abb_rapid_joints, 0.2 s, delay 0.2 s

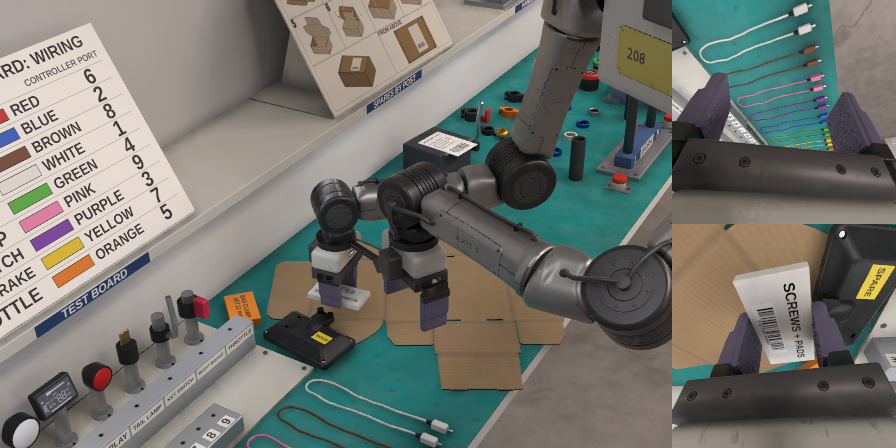R joints 6 7 14 85 5 -93 39, 427 -372 875, 0 -1 -100, 80 61 0, 49. L joints 50 4 -74 87 49 -97 75, 442 -78 1038, 0 0 -100, 0 100 0, 94. Torso joints 569. Base. Camera 989 878 1816, -35 -79 -51, -90 44 -5
T_ROB_R: MoveAbsJ [6.2,7.1,13.7,85.3,5.0,-92.8,38.5], vmax, fine, tool0;
T_ROB_R: g_MoveTo 48.7;
T_ROB_L: MoveAbsJ [49.8,3.8,-74.4,86.8,48.9,-97.4,74.5], vmax, fine, tool0;
T_ROB_L: g_MoveTo 94.0;
Set_torso [568.8];
Set_base [0.0,0.0,0.0];

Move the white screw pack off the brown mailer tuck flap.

T_ROB_R: MoveAbsJ [3.7,-1.9,8.0,90.5,-2.5,-93.8,46.6], vmax, fine, tool0;
T_ROB_R: g_MoveTo 43.0;
T_ROB_L: MoveAbsJ [49.8,3.9,-74.4,86.8,48.9,-97.3,74.5], vmax, fine, tool0;
